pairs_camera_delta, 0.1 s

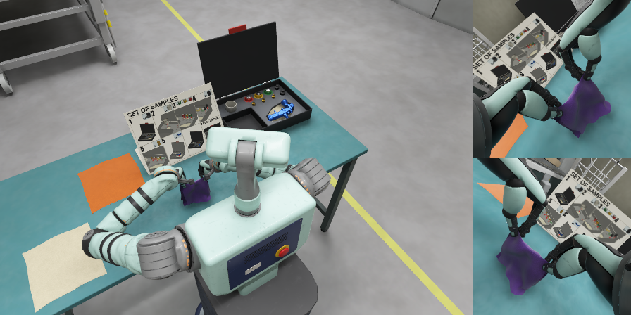R -132 82 1335, -16 73 67, -59 -61 53, 0, tips 14 35 104, 18 47 105, 3 47 105. L -209 104 1311, 19 62 76, 15 75 -64, 0, tips 12 -30 106, 18 -42 105, 3 -43 106. Base. Camera 1180, 0 -66 -75

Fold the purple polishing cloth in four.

R: position x=-1 y=-7 z=+9 rotation rx=-0.1 ry=-4.6 rz=-5.2 thumb thumb_x=+1 thumb_y=+16 thumb_z=-7 index index_x=-1 index_y=-12 index_z=-5 middle middle_x=+1 middle_y=-6 middle_z=-3 | L: position x=+2 y=+0 z=+3 rotation rx=-0.1 ry=-4.6 rz=-5.2 grip=-1 thumb thumb_x=+2 thumb_y=-16 thumb_z=-5 index index_x=-2 index_y=+8 index_z=-3 middle middle_x=+1 middle_y=+6 middle_z=-2 | base forward=+0 left=+0 turn_left=+0.0
